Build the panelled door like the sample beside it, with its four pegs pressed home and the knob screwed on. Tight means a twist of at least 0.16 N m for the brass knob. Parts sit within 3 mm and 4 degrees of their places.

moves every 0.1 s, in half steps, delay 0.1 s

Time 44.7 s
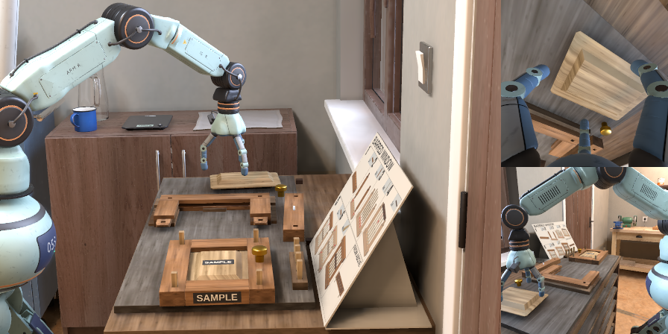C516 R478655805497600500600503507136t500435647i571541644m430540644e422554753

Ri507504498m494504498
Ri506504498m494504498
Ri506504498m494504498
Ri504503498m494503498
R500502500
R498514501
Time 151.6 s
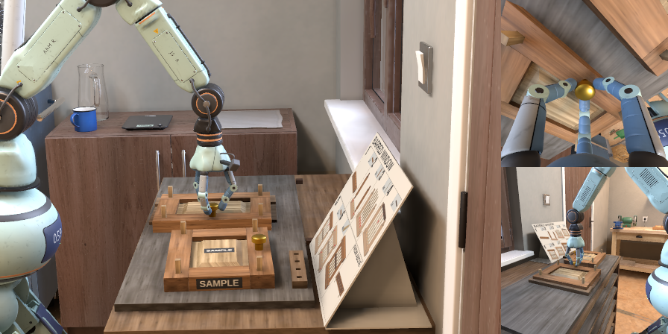C516 R472657718500600500402500481031t500477647i521513647m480511647e416527718

Rt500494499i504502499m495503500
Rt500497499
R500500500502492499500
R500500500502454499500t500501500
R500500500500412500500
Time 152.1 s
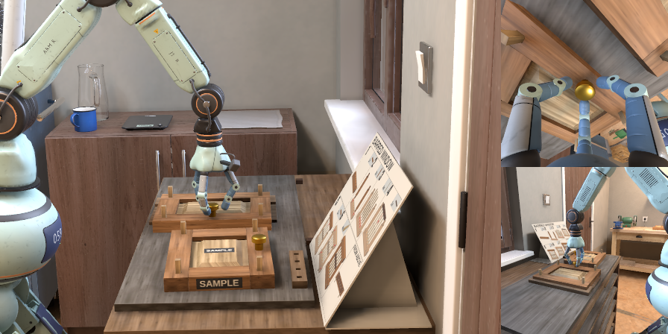C516 R472657718500600500402500478042t500471646i525515646m475514646e416527718

R500500500500392500500
R500500500500386500500
R500500500500388500500
R500500500500388500500
R500500500500390500500
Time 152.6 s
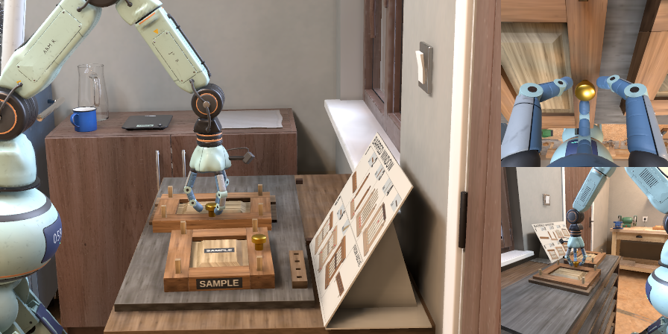C516 R472657718500600500470500405042t500471646i525515646m475514646e416527718

R500500500502386499500
R500500500502390499500
R500500500500388500500
R500500500500388500500
R500500500500388500500
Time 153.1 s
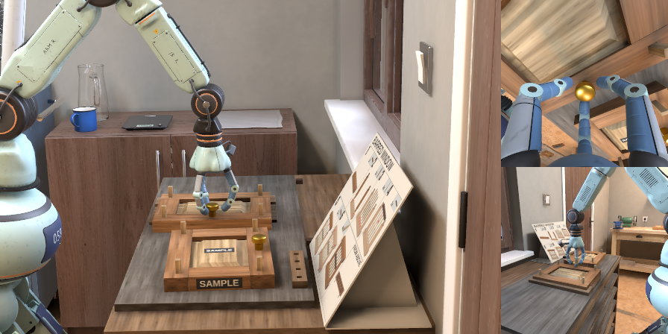C516 R472657718500600501559500419042t500471646i525515646m475514646e416527718

R500500500500388500500
R500500500500388500500
R500500500500388500500
R500500500502386499500
R500500500502388499500
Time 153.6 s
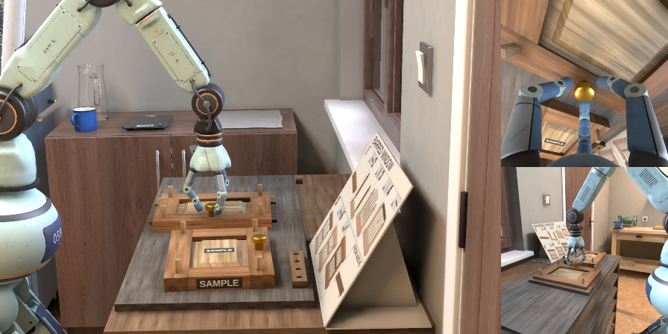C516 R472657718500600500599500511042t500471646i525515646m475514646e416527718

R500500500500390500500
R500500500500388500500
R500500500500388500500
R500500500499388498500
R500500500499388498500
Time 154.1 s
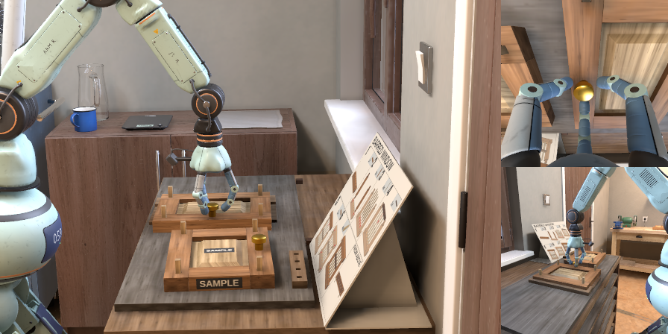C516 R472657718500600501531499595042t500471646i525515646m475514646e416527718

R500500500500388500500
R500500500500390500500
R500500500500388500500
R500500500500390500500
R500500500500390500500
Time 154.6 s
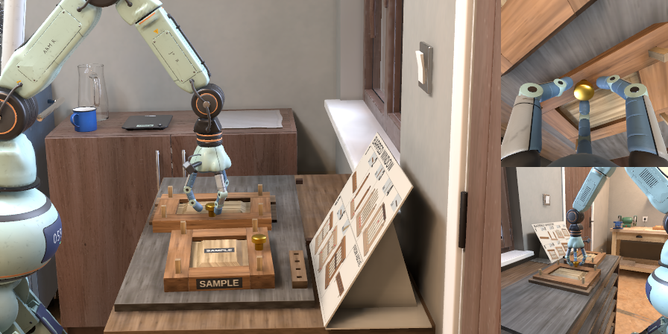C516 R472657718500600500433500574042t500471646i525515646m475514646e416527718

R500500500500396500500
R500500500502436499500
hold
R500500500500496500500
hold
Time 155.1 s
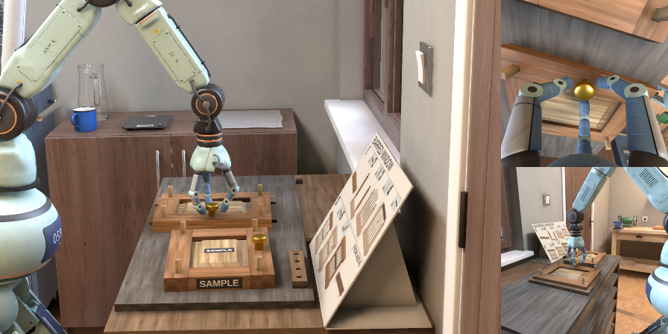C516 R472657718500600501403500523042t500471646i525515646m475514646e416527718

R500500500
Rt500504500i496498500m504498500
hold
Rt500504500i496498500m504498500
Rt500504500i496498500m504498500
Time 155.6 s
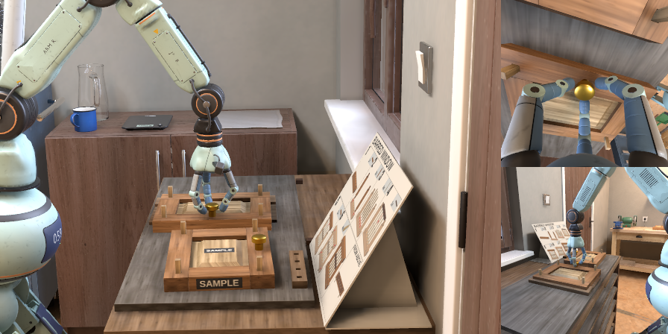C516 R472657718500600501403500523035t500475646i522513646m478513646e416527718

Ri496498500m504498500
Rt500504500i496498500m504497500
Rt500499500i501500500m504497500
Rt500502499i497498498m503498498
Rt500508497i489493495m510494495
Rt500512495i485491493m513493493
R500500500500508500500i486492494
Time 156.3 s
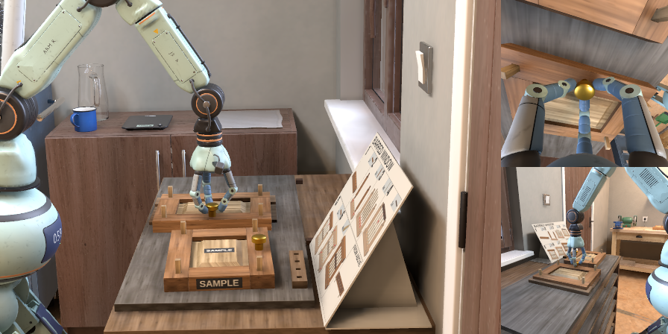C516 R472657718500600501403500523028t500478646i520511646m483510646e416527718

R500500500500546500500t500510496
R500500500500588500500
R500500500500608500500
R500500500500612500500t500511496i485491493m514492493
R500500500500614500500t500513495i484490492m516491492
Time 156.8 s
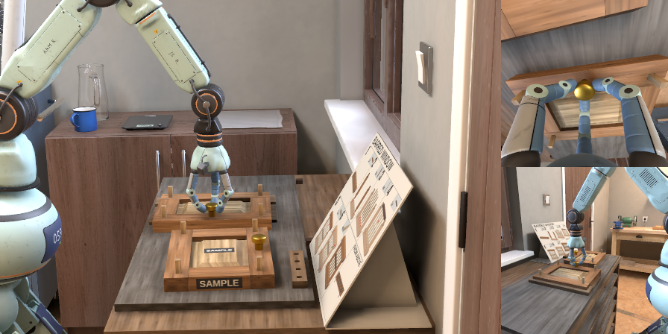C516 R472657718500600501436500577026t500478646i519511646m483510646e416527718

R498500501500614500500t500514493i482490490m517490490
R498500501501612502500
R500500500501610502500
R500498500500614500500i482490491
R498498501500614500500
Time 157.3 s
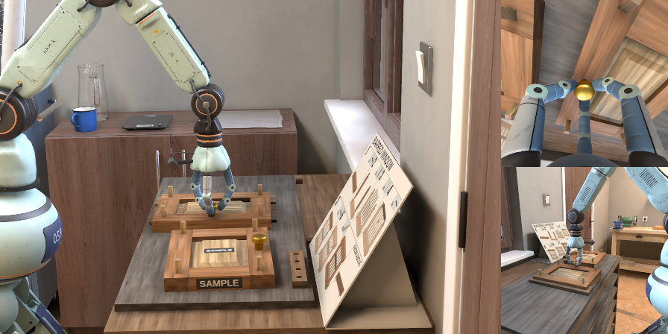C516 R472657718500600501524499597026t500478646i519511646m483509646e416527718

R498500501501610502500
R500500500501612502500
R501500502500612500500
R499500503500612500500
R499500503500612500500
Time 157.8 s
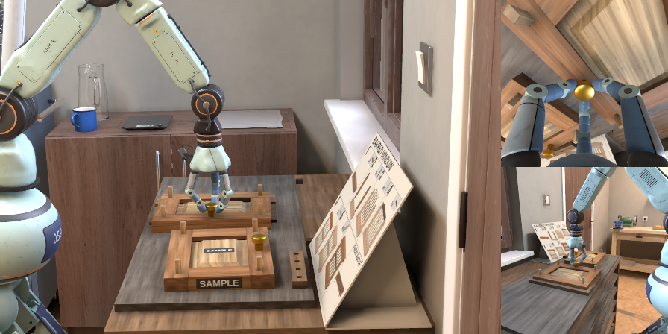C516 R472657717501600500599499517026t500478646i518511646m483509646e416527718

R501500502501614502500
R501500502501612502500
R501500502500614500500
R502500503500614500500
R502498503500612500500i484489491m518491490
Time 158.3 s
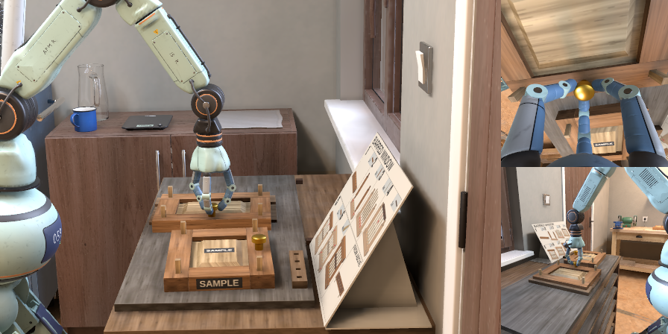C516 R472657717500600500571500430026t500478646i518511646m482509646e416527718

R502498503500614500500
R502500503500612500500
R501500502500610500500
R501498502500614500500
R501498502500614500500
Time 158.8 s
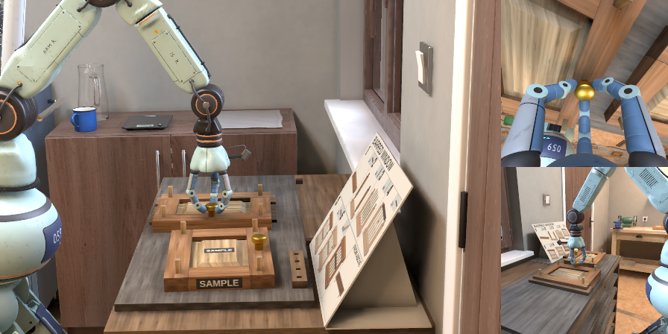C516 R472657717500600500466500406026t500479645i518511646m483510646e416527718

R501500502500612500500
R501498502500610500500
R501498502500604500500
R503498501500566500500
R502498499500524500500
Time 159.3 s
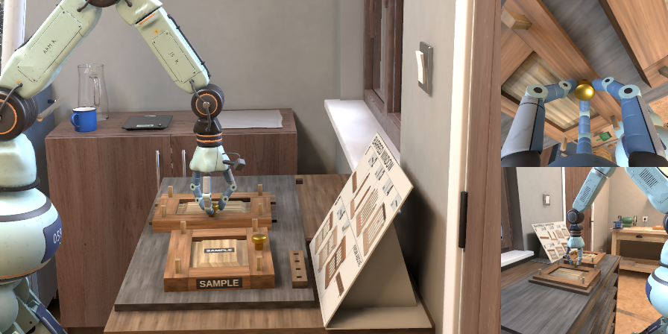C516 R472657718500600500403500477026t500479645i519511646m483510646e416527718

R500498500
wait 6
Rt500507498i491494496m509495496
Rt500501500i499500500m501500500
Rt500498500i502501500m498501500
R500498500t500496500i503502500m497502500
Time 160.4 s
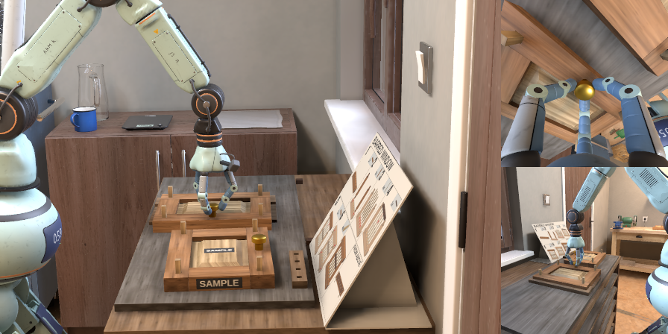C516 R472657718500600500402500481029t500477646i520512647m482511646e416527718

Rt500496499i503502499m496502499
R500500500t500498500
Rt500498500i503501500m496502500
Rt500498501
R500500500500476500500i502501501m497501501
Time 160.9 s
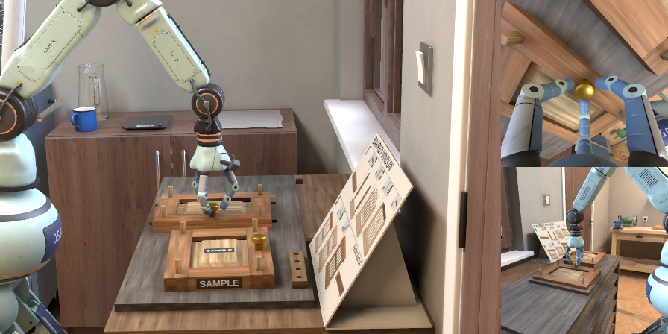C516 R472657718500600500402500481038t500473646i524514646m477513646e416527718

R500500500500434500500t500498501m498501501
R500500500500404500500t500499500
R500500500500394500500
R500500500502392499500
R500500500502394499500
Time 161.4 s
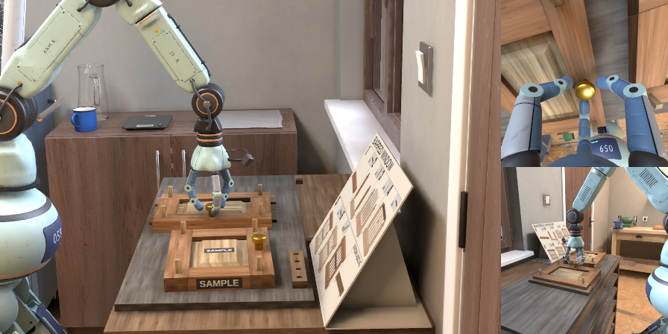C516 R472657718500600500439500421041t500471646i525514647m475514647e416527718

R500500500500394500500
R500500500500394500500
R500500500500392500500
R500500500500392500500
R500500500500392500500
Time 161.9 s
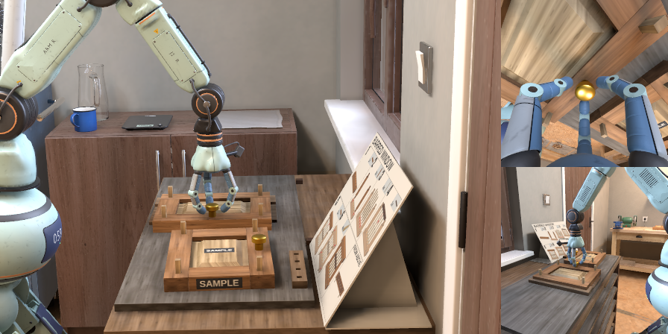C516 R472657718500600500533500406042t500471646i525514647m475514647e416527718

R500500500502392499500
R500500500502392499500
R500500500500392500500
R500500500500394500500
R500500500500394500500
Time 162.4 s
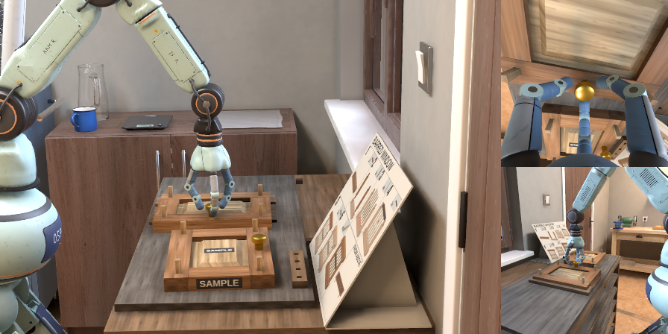C516 R472656718500600501599500487042t500471646i525514647m475514647e416527718

R500500500500418500500
R500500500500460500500
hold
R500500500500498500500
hold
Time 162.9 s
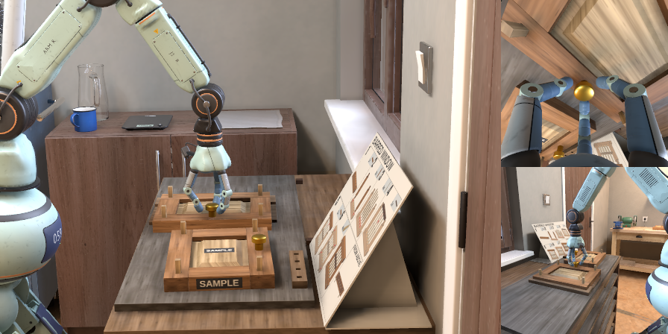C516 R472657718500600501597500525042t500471646i525514647m475514647e416527718

hold
Rt500505500i495497500m504498500
hold
Rt500505500i495497500m504498500
Rt500505500i495497500m504497500
Rt500504500i495497500m504497500
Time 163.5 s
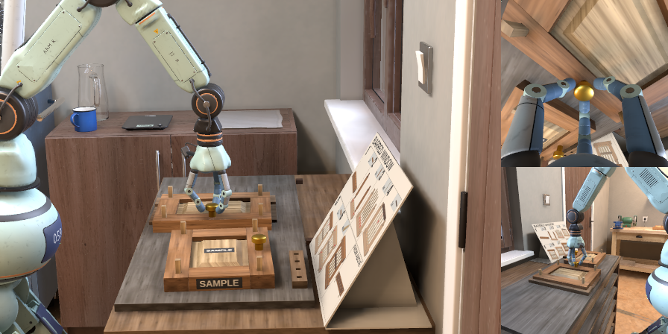C516 R472656718500600501597500525031t500477646i520512647m479512647e416527718

Rt500499500i495497500m501500500
Rt500505498i494496497m507496497
Rt500516493i482490489m519489489
Rt500521490i477487484m525486485
Rt500519491i478487486m524486486
R500500500500524500500
R500500500500566500500
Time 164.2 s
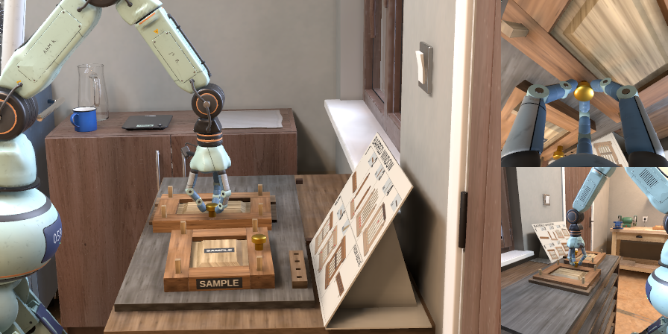C516 R472657718500600501597500523025t500479646i516509646m481511646e416527718

R500500500500596500500
R500500500500606500500t500519490i476487485m524485485
R500500500500610500500t500522488i473486482m527483482
R498500501500608500500t500524487i470484479m529481479
R498500501500604500500t500525487i469484478m531480478
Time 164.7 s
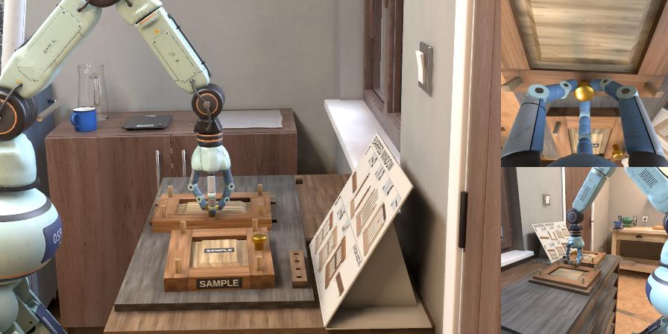C516 R472657718500600501584500445025t500480646i517509646m481511646e416527718

R498498501500606500500
R500498500500606500500
R500500500500606500500
R500500500500586500500
R501498502500542500500i466487477m526476478
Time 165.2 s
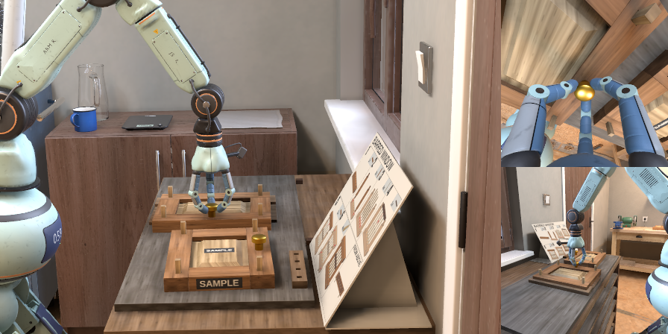C516 R472657718500600500501500400024t500480646i519507646m484514646e416527718

Ri464489477m523475480
Ri463491477m522474480
hold
Rt500513494i481493490m514488491
Rt500499500i500499500m501500500
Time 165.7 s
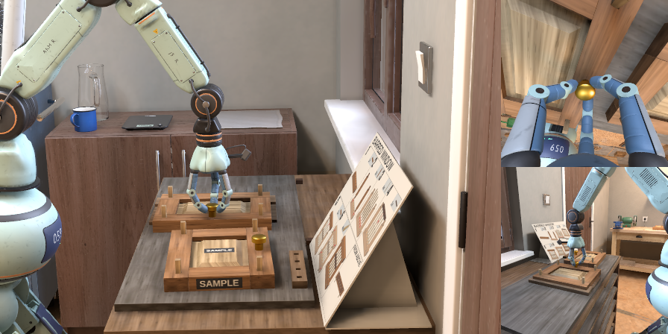C516 R472657718500600500483500401025t500480646i521506646m486515646e416527718

Rt500498500i502501500m498501500
Rt500496500i503502500m497501500
Rt500490500i508506500m490503500
Rt500478501i517514500m477509500
Ri515513500m478507500
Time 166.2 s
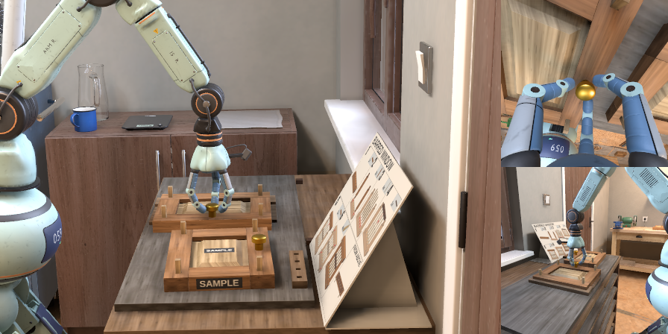C516 R472656718500600500483500401048t500468646i530512647m475520646e416527718

Rt500488500i510510500m486503500
Rt500495500i503505500
Ri501502500
hold
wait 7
R500490500
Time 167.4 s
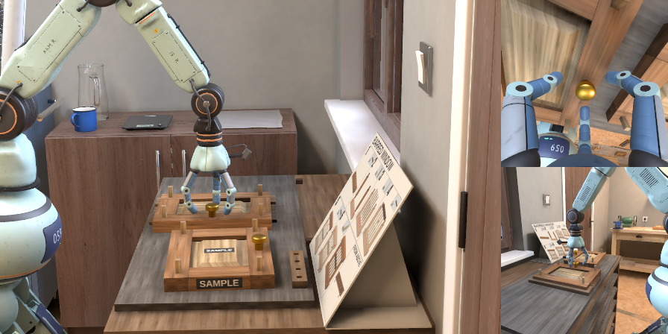C516 R472656718500600500483500401074t500455647i539522647m462523646e416527718

R500470500
R500444500
R500424500
R500412500
R500410500
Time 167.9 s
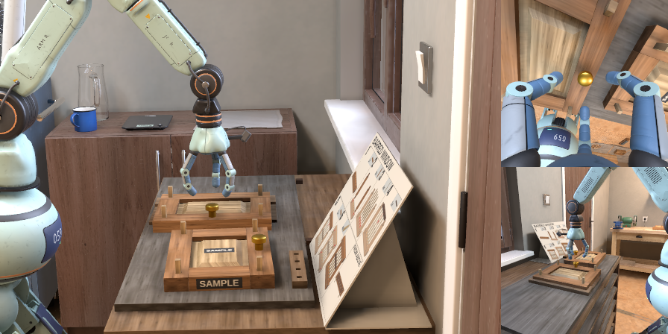C516 R472641718501600500483500401074t500455647i539522647m462523646e407520718

R500422500
R500446500
R502466499
R502484499
R500492500
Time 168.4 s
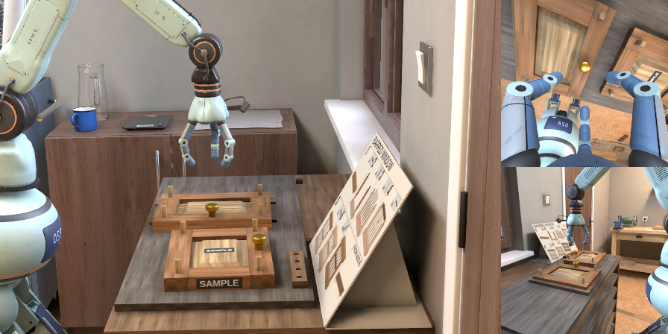C516 R472627718501600500483500401074t500455647i539522647m462523646e400516718

hold
hold
R500500500
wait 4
R500502500
hold
hold
hold
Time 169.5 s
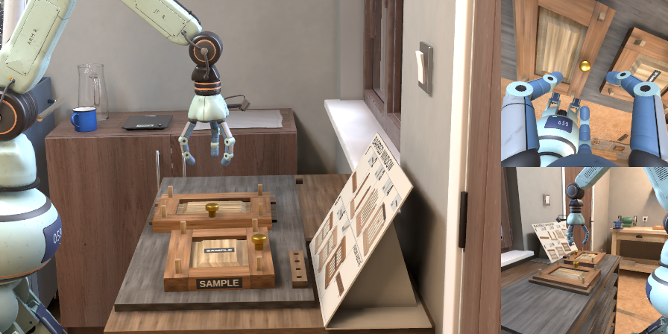C516 R472627718500600500483500401074t500455647i539522647m462523646e400516719

hold
hold
hold
hold
hold
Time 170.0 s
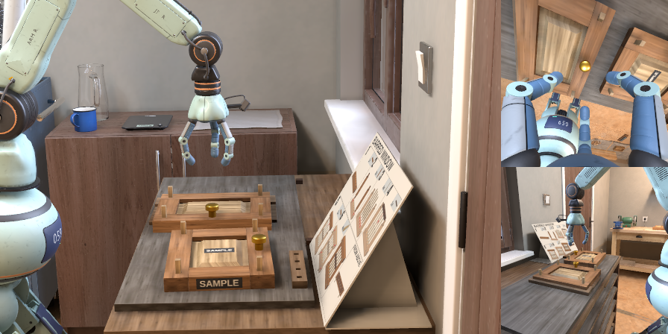C516 R472627718500600500483500401074t500455647i539522647m462523646e400516719

hold
hold
hold
hold
hold
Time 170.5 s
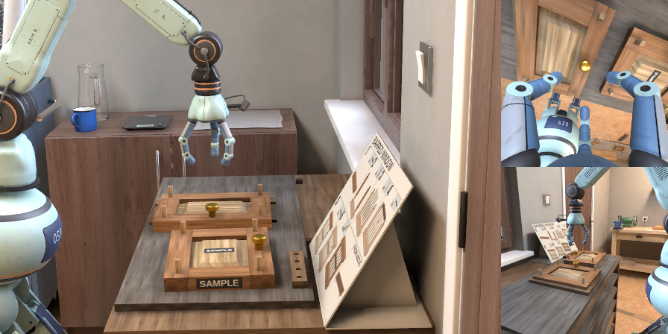C516 R472627718500600500483500401074t500455647i539522647m462523646e400516719

done
